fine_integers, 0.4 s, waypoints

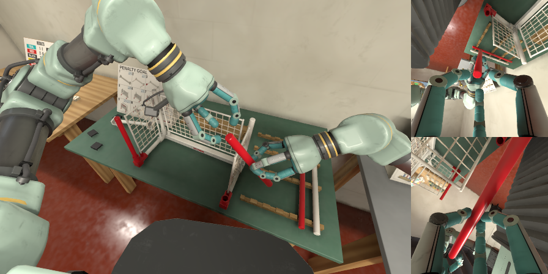R 377 -84 333, -6 81 -58, -100 -8 0, 12, tips 0 -24 147, 8 5 143, -6 6 143. L 378 16 465, 5 -57 -82, 76 56 -34, 40, tips 0 28 146, 24 -14 146, -25 -14 146. Base. Head 8 46. Camera 106 10 715, 68 10 -72, 14 -99 0
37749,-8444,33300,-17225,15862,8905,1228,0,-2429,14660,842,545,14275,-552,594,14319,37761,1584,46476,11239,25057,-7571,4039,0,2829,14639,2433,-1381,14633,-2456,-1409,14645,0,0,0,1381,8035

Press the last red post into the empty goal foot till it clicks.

37756,-8445,33294,-17222,15859,8906,0,0,196,13260,616,-931,13767,-158,-1289,13527,37628,-1084,43052,11051,24970,-7063,4041,0,2832,14635,2444,-1382,14628,-2468,-1404,14640,-20,-7,-1,1372,8035
